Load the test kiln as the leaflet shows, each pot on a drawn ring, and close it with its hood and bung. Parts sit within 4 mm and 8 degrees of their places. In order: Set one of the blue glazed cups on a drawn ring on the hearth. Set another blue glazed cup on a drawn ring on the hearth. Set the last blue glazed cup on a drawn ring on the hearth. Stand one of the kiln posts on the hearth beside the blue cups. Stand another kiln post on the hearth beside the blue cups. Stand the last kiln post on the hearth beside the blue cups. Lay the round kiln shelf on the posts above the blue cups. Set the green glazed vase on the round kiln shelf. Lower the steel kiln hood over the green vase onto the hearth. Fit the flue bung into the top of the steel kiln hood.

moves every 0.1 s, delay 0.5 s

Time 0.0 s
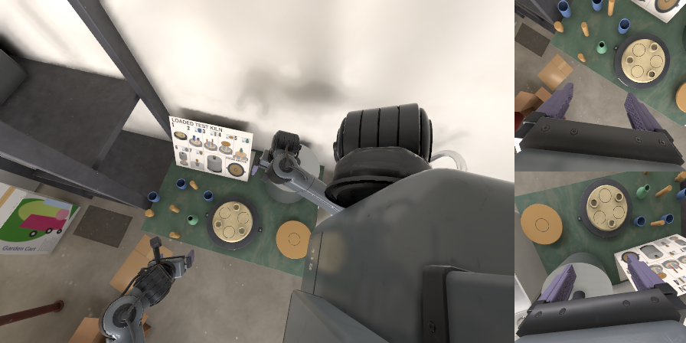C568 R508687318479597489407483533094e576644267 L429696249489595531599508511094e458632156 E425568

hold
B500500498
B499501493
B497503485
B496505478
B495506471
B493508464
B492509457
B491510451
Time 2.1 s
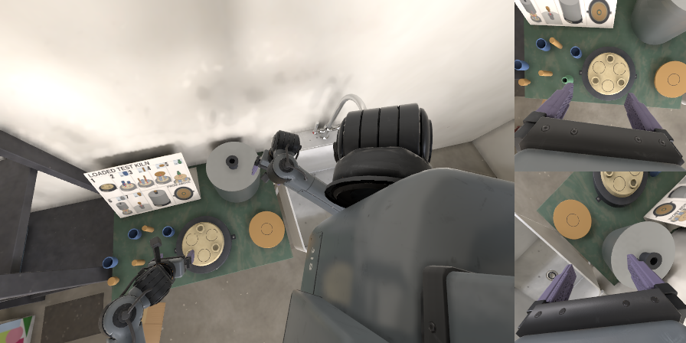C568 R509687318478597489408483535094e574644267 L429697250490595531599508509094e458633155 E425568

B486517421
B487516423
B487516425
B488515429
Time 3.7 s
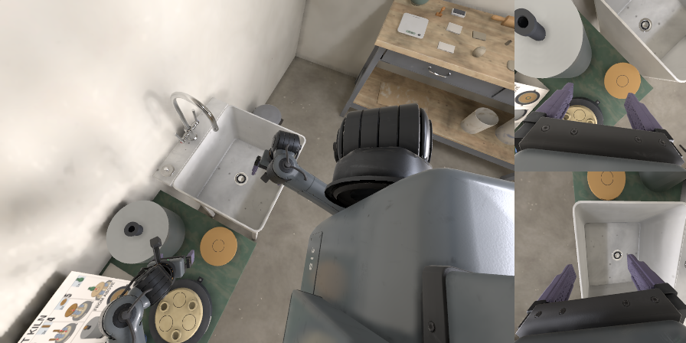C568 R514690320478597489408483534094e580647268 L434700251490595531599508510094e463636157 E425568

hold
hold
hold
hold
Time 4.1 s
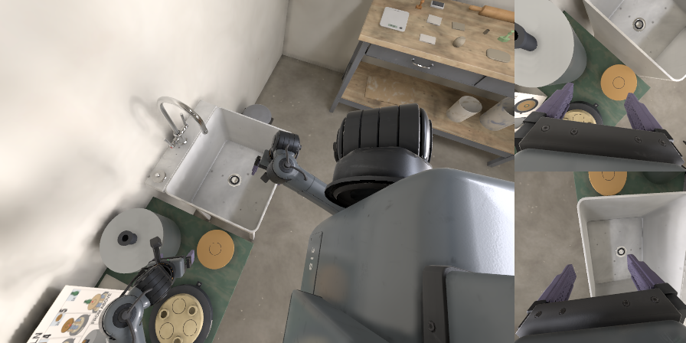C568 R512688317479597489407483533094e580645266 L433698248489595531599508511094e462633155 E425568

E504500
E519500
E544499
E575498
E604498
E628497
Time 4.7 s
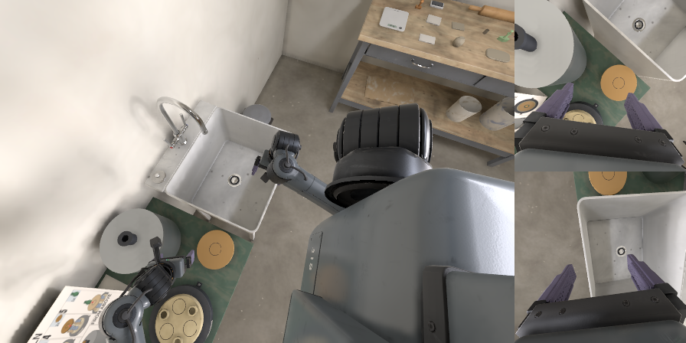C568 R512688318479597489407483533094e580645266 L433697248489595531599508511094e462633155 E425568

E647497
E658497
E661497
E657497
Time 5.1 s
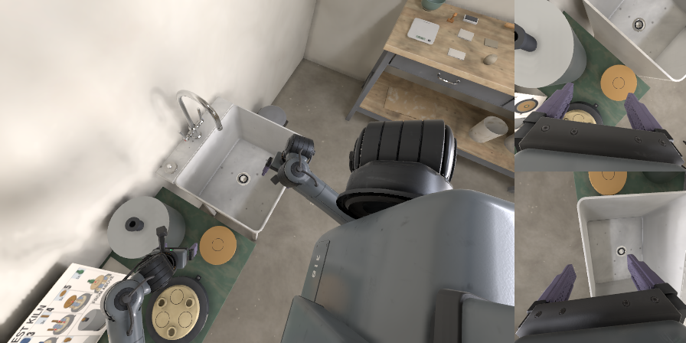C568 R521688316478597491411483543094e583645257 L435698256493595532600508500094e453634160 E434568

E644497
E624497
E598497
E567498
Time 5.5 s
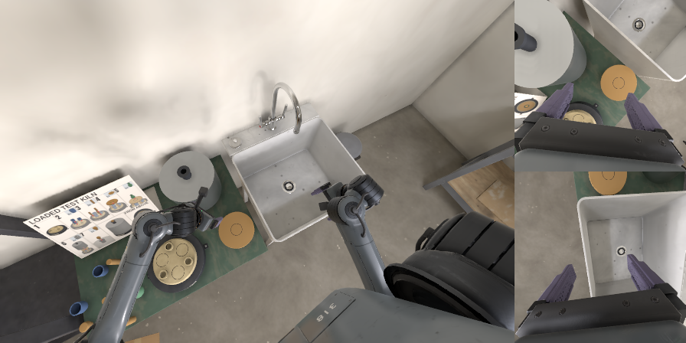C567 R561689293476597505448483584094e582646210 L456699288511595531585508447094e421635197 E474567

hold
hold
hold
hold
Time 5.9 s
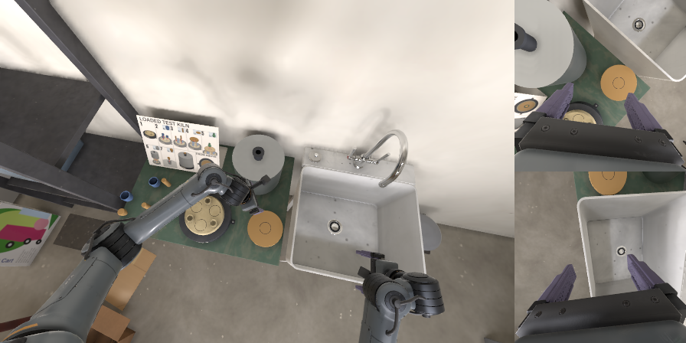C567 R583687244485597519513483598094e547644167 L498696306528595517532508406094e414632258 E507566

hold
hold
hold
L491500506502494501474
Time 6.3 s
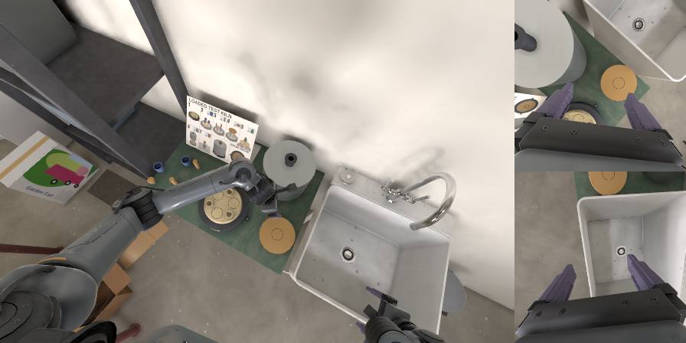C566 R583687220491597522540483590094e526644156 L520697304531595508504508400094e424633282 E520566

L482500513505488501500
L475501517507484501500
L472501519508481501500
L470500521509479500500
L467500523510478499500
L464500524511477497500
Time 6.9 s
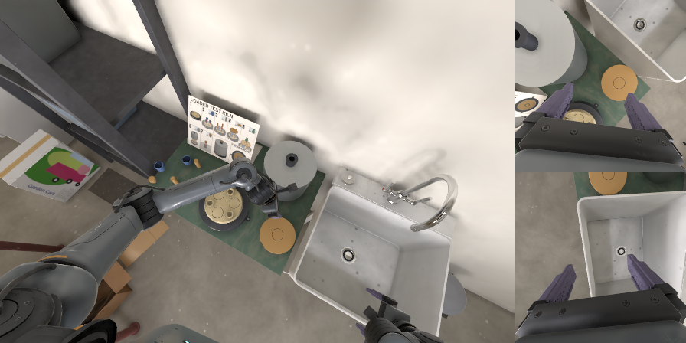C566 R583687219491597522541483590094e525644156 L519697305531595510507509401094e424633283 E520566

L463500525511477496500
L461500526510477495500
L461499527510477493500
L459499527509478491500
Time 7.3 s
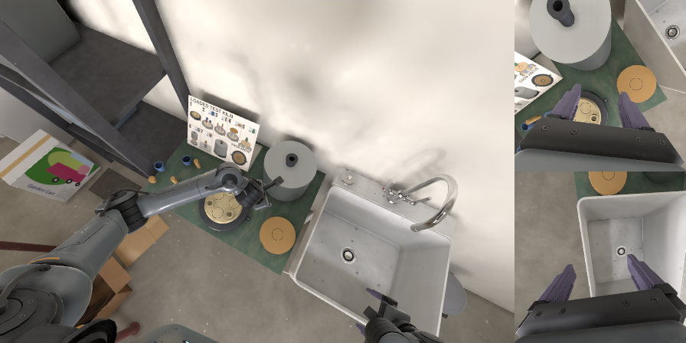C566 R583687219491597522541483590094e525644156 L507697314524592529534520408068e413633280 E520566

L459499526507480490500e474484497
L459500525503482489500
L460501524500483488500
L461500525499485488500
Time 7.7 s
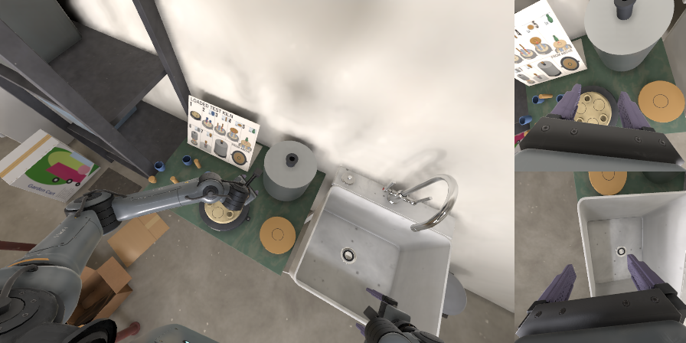C566 R583687219491597522541483590094e525644156 L488697326514584553568531434068e396625280 E520566

L462501524499486489500
L462501523499487490500
L464501522499489491500
L466501521499492494500
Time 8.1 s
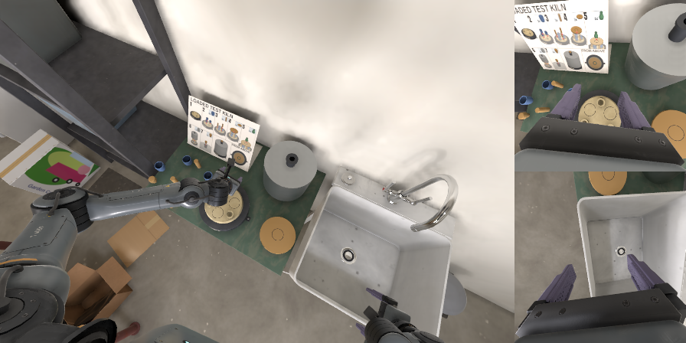C566 R583687219491597522541483590094e525644156 L472697336509578562587524457068e387620278 E520566

L468501520499495496500
L470501518
L472501516500499499500
L477500514
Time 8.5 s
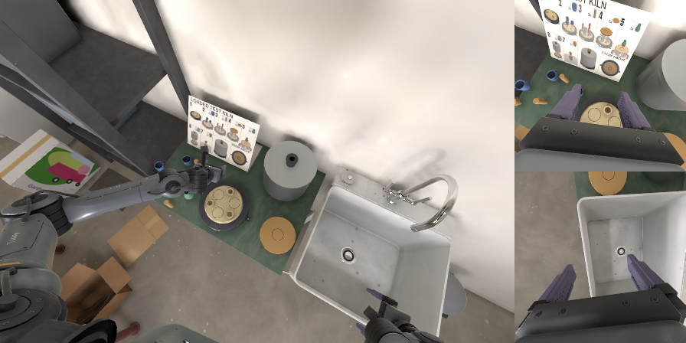C566 R583687219491597522541483590094e525644156 L455697347509578562597507477068e379616274 E520566

L481500511
L489500507
hold
L500500500
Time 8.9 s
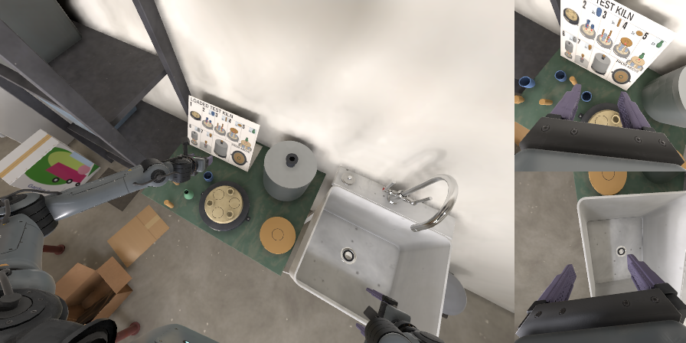C566 R582687219491597522541483590094e525644156 L440698356509578562599500486068e374611273 E520566

hold
hold
R501500502500498499500
R503501506500494498500
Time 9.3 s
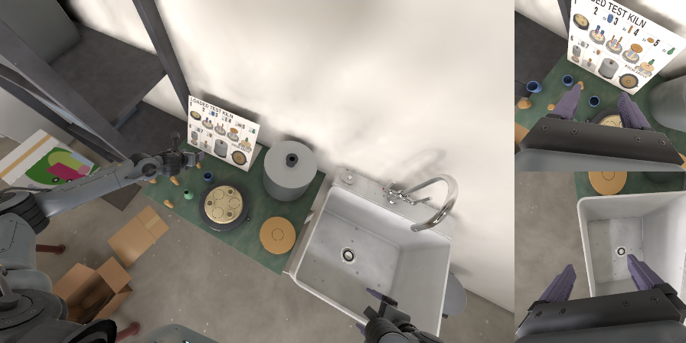C566 R582687219491597522541483590094e525644156 L432698361509578562599500486068e372609273 E520566

R505502511501489495500
R508502518501484492500
R510502525501478490500
R513501531501472487500
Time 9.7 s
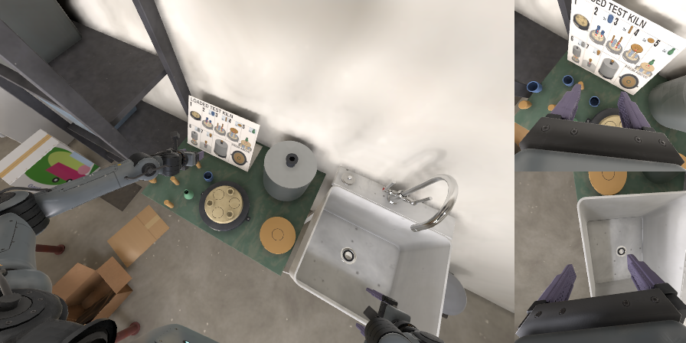C566 R583687219491597522541483590094e525644156 L432698361509578562599500486068e372609273 E520566

R514499539502466484500
R516497547502462481500
R516494555502458478500
R516489563502454475500
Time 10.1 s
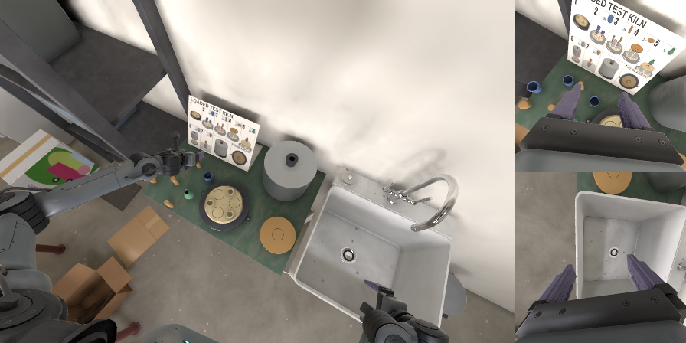C566 R585688226495598522520480596094e527645158 L432698361509578562599500486068e372609273 E520566

R514484570502451472500
R510479576501448468500e525506528
R503473581501447464500e526504530
R497467585501446461500e524502531
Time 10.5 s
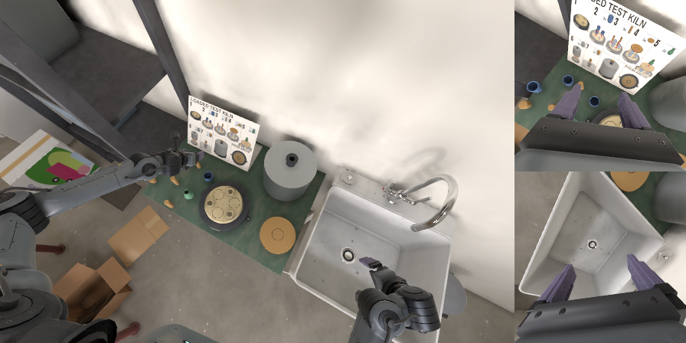C566 R592688244508597525462480590094e534649165 L432698361509578562599500486068e372609273 E520566

R489463585501446459500e523501531
R480460583501447456500e523499530
R471459579502448454500e523496530 L500500500
R464461573502450453500e523494529
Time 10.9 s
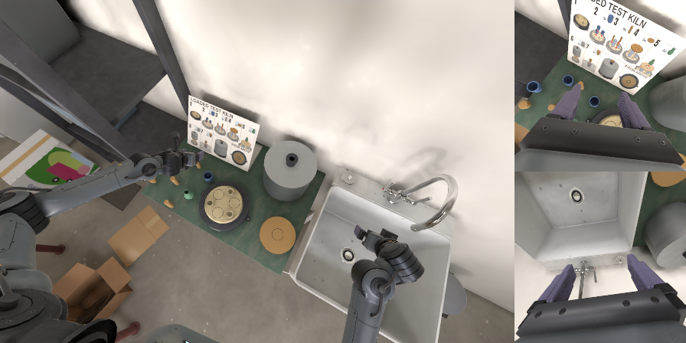C566 R598680276527588539407512536094e544652176 L432698361509578562599500486068e372609273 E520566

R458464565503452452500e523492528
R454468556504455453500e523491526
R451473546505458454500e523489525
R452479537505461456500e523488523
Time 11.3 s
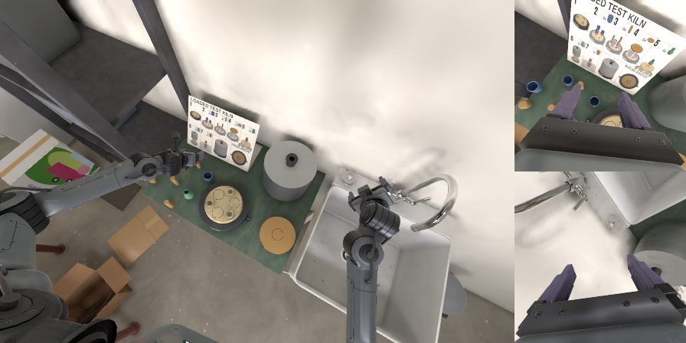C566 R590662317533564570446573459094e559651194 L432698361509578562599500486068e372609273 E520566

R455486529506464459500e521487521
R459491522507468462500e520487519
R463496515506471466500e518487517
R469500509506474470500e516487515
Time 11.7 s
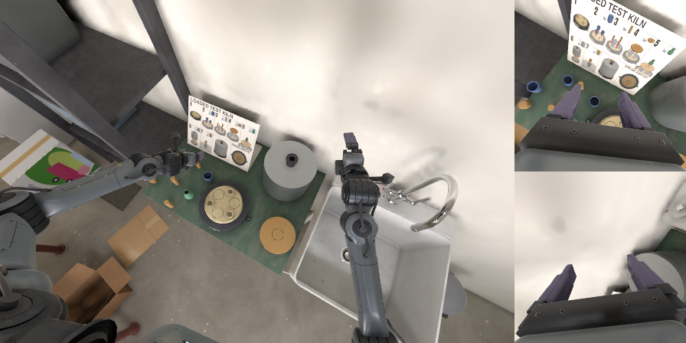C566 R573649341518544588529583452094e567648203 L432698361509578562599500486068e372609273 E520566

R475502505506478474500e514488512
R480504503504482479500e512490510
R485504502503485483500e509492509
R490503501503489487500
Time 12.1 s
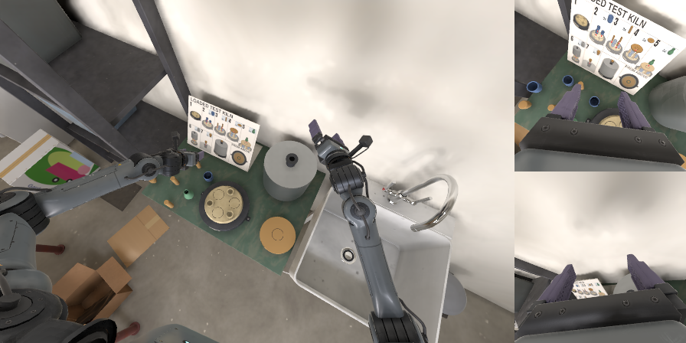C566 R552643353490532594591542495094e579641215 L432698361509578562599500486068e372609273 E520566

R494503500502493492500
R497501499501496497500
hold
hold
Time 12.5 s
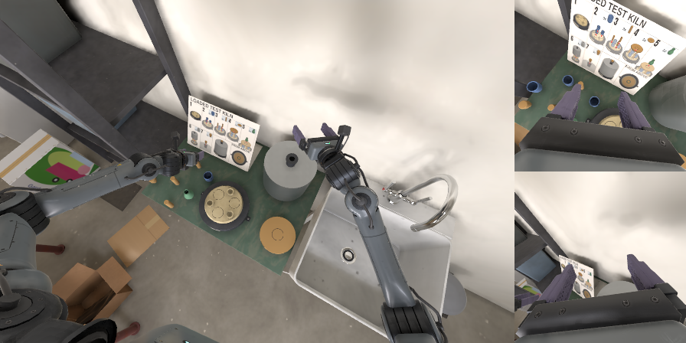C566 R543645355474532591597508525094e584637220 L432698361509578562599500486068e372609273 E520566

R499500500500500500500
hold
L500501500
R500503500e499504500 L500504500e500504500
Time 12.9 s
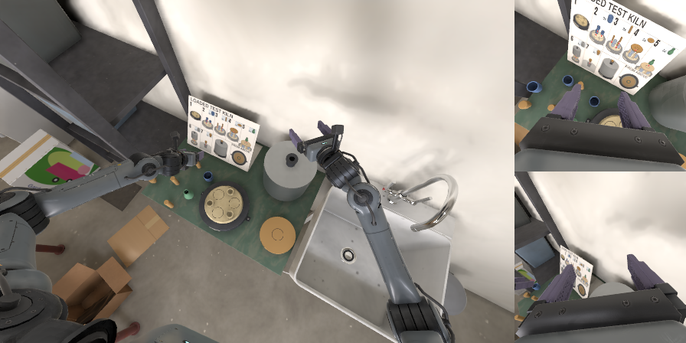C566 R542645355470532590595500532094e586635221 L432698361509578562599500486068e372609273 E520566

R500509500e499509500 L500509500e500509500
R500514500e500514500 L500513499e500514500
R500517500e500518500 L500517500e500518500
R500521500e500520500 L500521500e501521500
R500525500e499521499 L500525500e502523500
R501524500e499521499 L500524500e502522500
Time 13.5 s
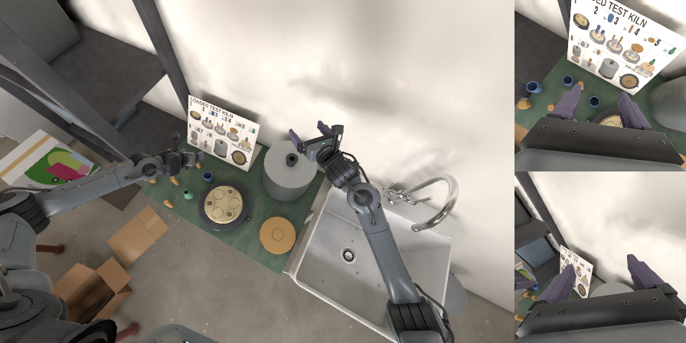C566 R539646355469533589595500533094e584636221 L430699360508578562599500487068e371610271 E520566

R500521500e500520500 L500521500e500520500
R500520500e500520500 L500519500e500519500
R500520500e500520500 L500520500e500520500
R500521500e500520500 L500521500e500520500
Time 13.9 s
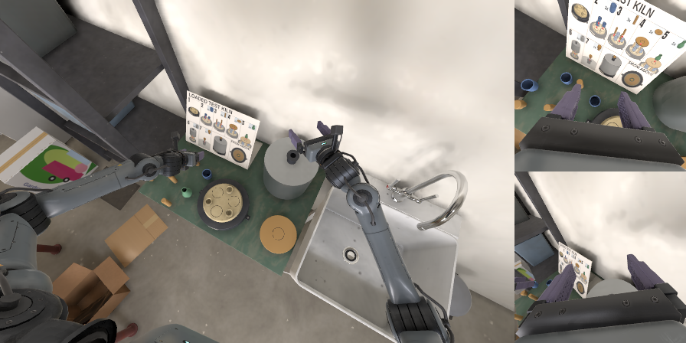C567 R535649352468533589594500534094e583637219 L426701355507578562599500489068e369610265 E520566

R500520500e500520500 L500520500e500520500
R500520500e500520500 L500519500e500520500
R500519500e500520500 L500519500e499519500
R500520500e500520500 L500520500e500520500
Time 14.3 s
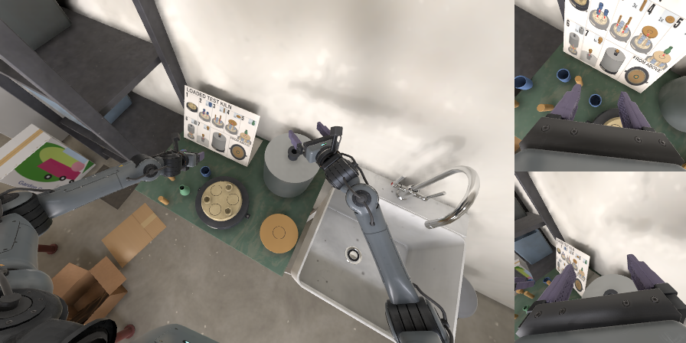C566 R544651353468532589594500534094e591638219 L435703356507578562599500489068e378612266 E520566

R500519500e500519500 L500519500e500520500
R500518500e500519500 L500519500e500519500
R500519500e500519500 L500519500e500519500
R500519500e500519500 L500518500e499519500
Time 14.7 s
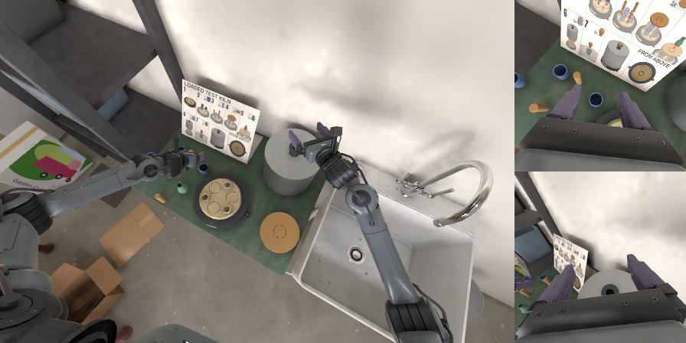C566 R539651351469533589595500532094e583640216 L430703356509578562599500487068e371614267 E520566

R500519500e501519500 L500519500e499519500
R501520500e500520500 L499520500e500520500
R500519500e500520500 L500520500e500520500
R500520500e500520500 L500520500e500520500
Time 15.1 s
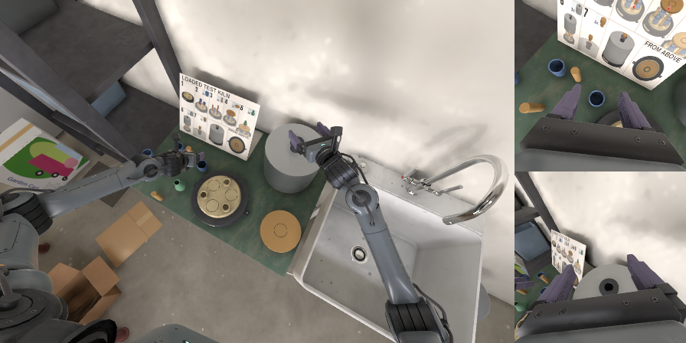C566 R541652350470532590595500532094e584641216 L432705356509578562599500486068e372615268 E520566

R500520500e500520500 L500520500e500520500
R500520500e500520500 L500520500e500519500
R500518500e500519500 L500518499e499519500
R500515500e501519501 L500514500e498517500
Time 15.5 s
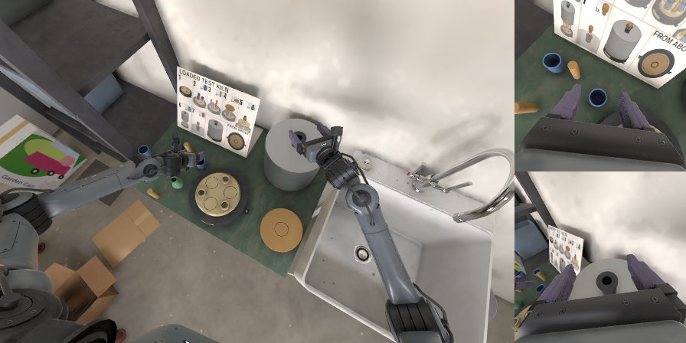C565 R542648357469533589594500533094e588636223 L433700361508578562599500487068e375610272 E520566

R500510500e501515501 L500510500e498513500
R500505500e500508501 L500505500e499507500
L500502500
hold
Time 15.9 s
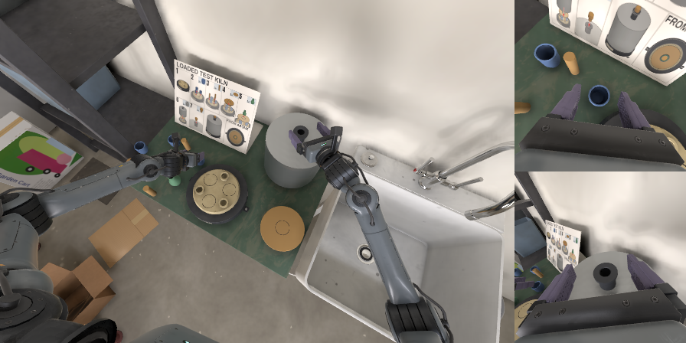C565 R541647357468533589594500534094e588634223 L432699360507578562599500488068e374608270 E520566

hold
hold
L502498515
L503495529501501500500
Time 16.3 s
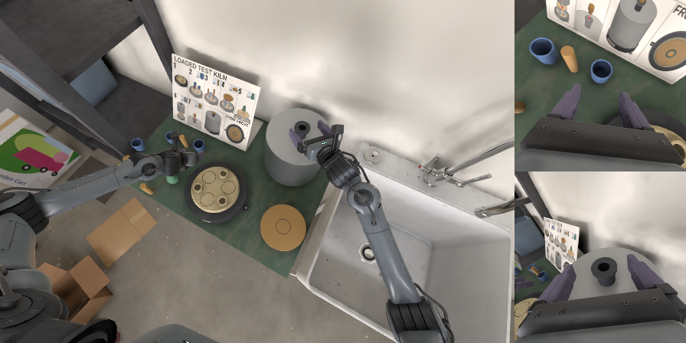C566 R539646354469532589595500532094e584636220 L429698359508578562599500487068e370609270 E520566

L504498534
L503504528501501500500
L502505515
L500502504
hold
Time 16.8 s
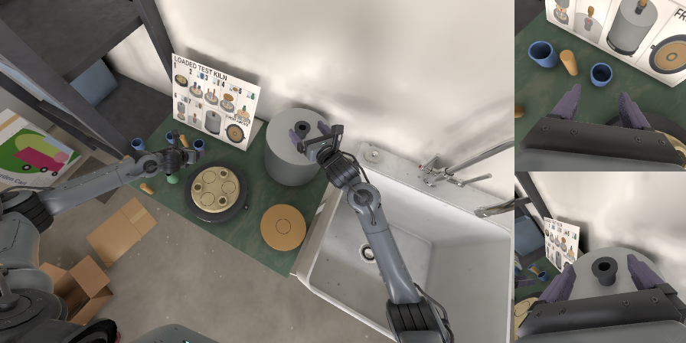C566 R539646354469533589595500532094e584636220 L430698364509578562599500486068e371610272 E520566

hold
L501510505
L502520510
L502520510
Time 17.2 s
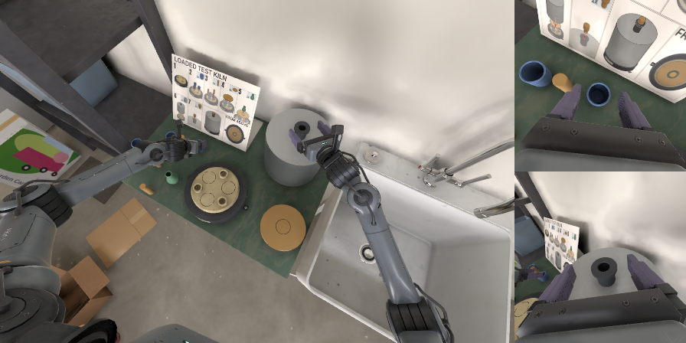C566 R539646354469532589595500532094e583636220 L431698373509577563599500485068e378613276 E520566

L501515507
L500509503
L500503501
hold
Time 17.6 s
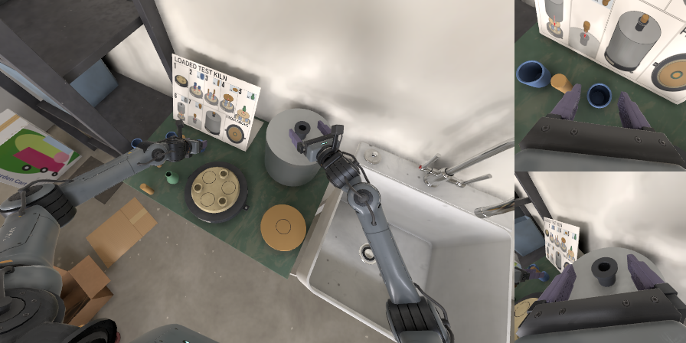C566 R539646354469532589595500532094e584636220 L431703376509577563599500485068e381616277 E520566

L499499500500500500474
hold
L500500500
hold
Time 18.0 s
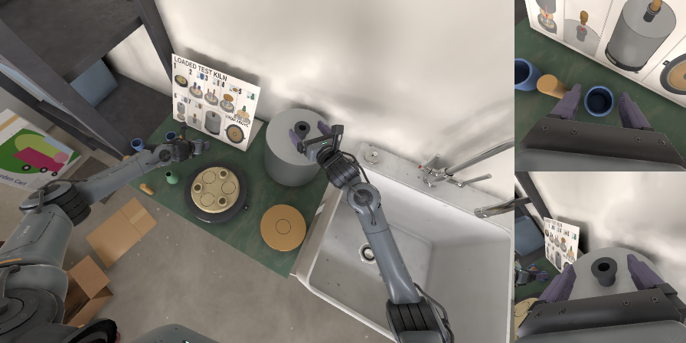C566 R539646354469533589595500532094e583636220 L431707377509577563599500485068e384618278 E520566

hold
hold
hold
L500500500500500500493
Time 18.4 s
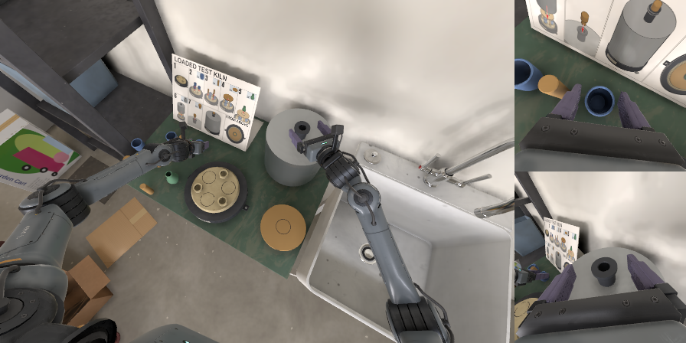C566 R539646354469532589595500532094e584636220 L431707378509577563599500485060e384618278 E520566

L500500500500500500504
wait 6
L501488500
L502475497
L509468487500501500500
L517469476500503500500
L523474467500505500500
L526479463500505500500
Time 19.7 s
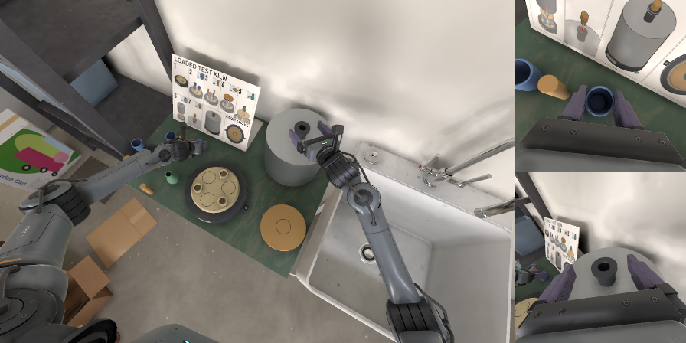C566 R539646354469532589595500532094e583636220 L431706377509577563599500485048e384618278 E520566

L528483462500505500500
L528487461500506500500
L529490460500507500500
L529491459500507500500
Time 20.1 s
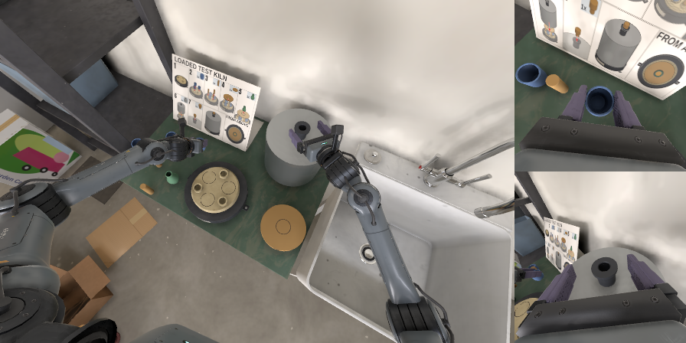C566 R539646354469532589595500532094e584636220 L437693370511577563598500482048e377612276 E520566

L529493460500506499500
L529496460499505499500
L528499461500505500500
L526502464500504500500
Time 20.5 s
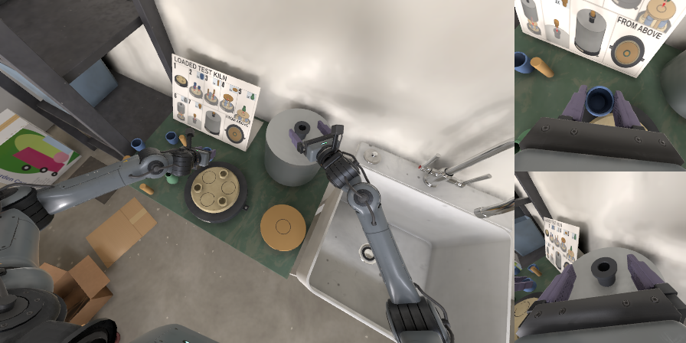C566 R539646354469532589595500532094e583636220 L449686353517577562596501474048e372609273 E520566

L520507472500502500500
L513510481500501500500
L506507491500501500500
hold
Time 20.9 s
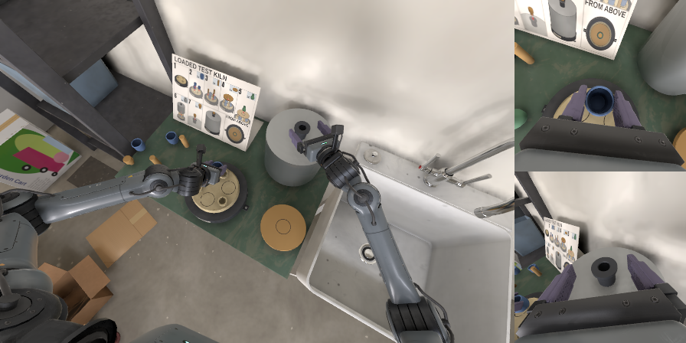C566 R539646354469532589595500532094e584636220 L463683332523577560593500464048e371611270 E520566

L500500500
L500500500
L500501500
L500505501
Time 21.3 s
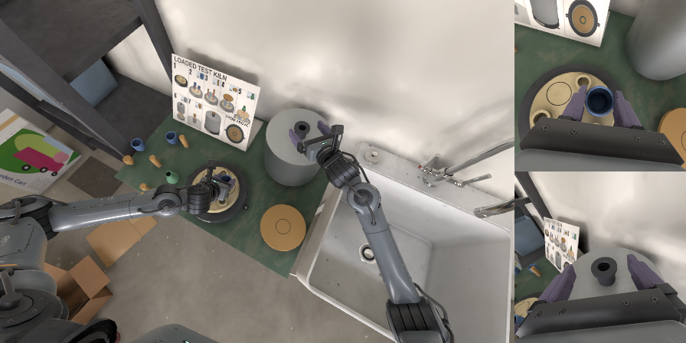C566 R539646354469533589595500532094e583636220 L470686323524577559593500462048e373615269 E520566

L500509501
L500510500
L500510499
L500508500
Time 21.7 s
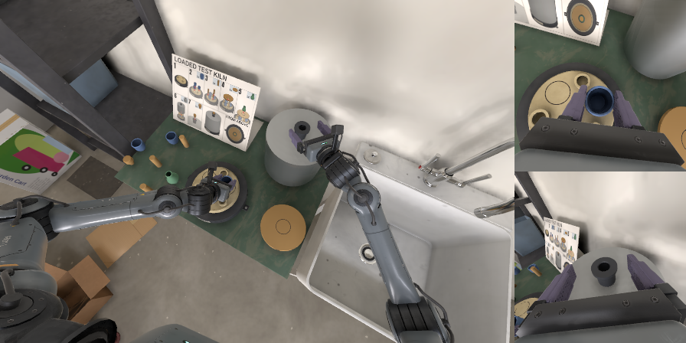C566 R539646354469533589595500532094e583636220 L470686323524577559592500462048e373615269 E520566

L500507500500500500516
hold
L500501500
hold
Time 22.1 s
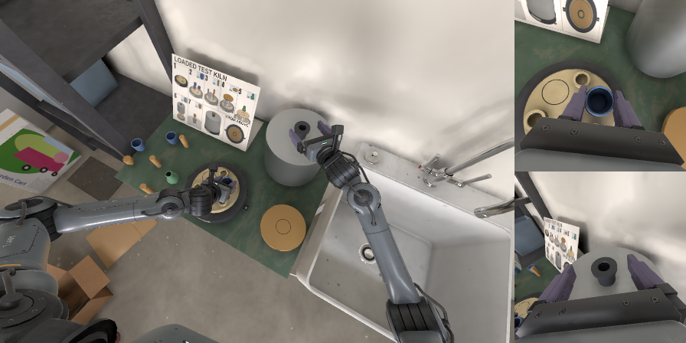C566 R539646354469533589595500532094e583636220 L470690323524577559593500462048e374616269 E520566

hold
hold
hold
hold
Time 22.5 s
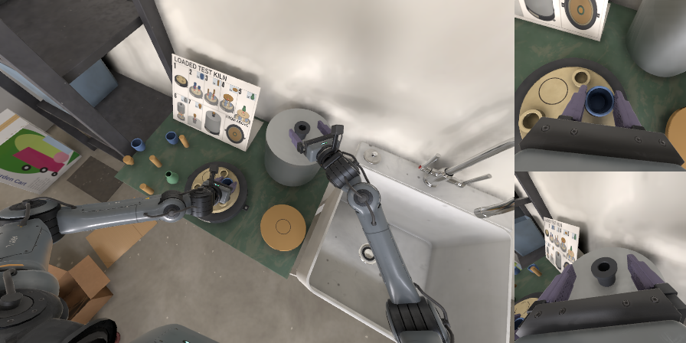C566 R539646354469532589595500532094e583636220 L470692323524577559592500462048e375617269 E520566

L496486494500500500504
L489472490
L477468500500499500500
L468469514
R500500501 L464472524500499500500
